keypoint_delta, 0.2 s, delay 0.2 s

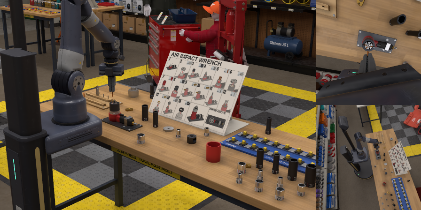R -219 662 2146, 0 100 0, 97 0 -23, 2. Base. Camera 833, 0 33 95, 100 0 0

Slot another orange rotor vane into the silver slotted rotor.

R503516495504499499496499501 B500500500
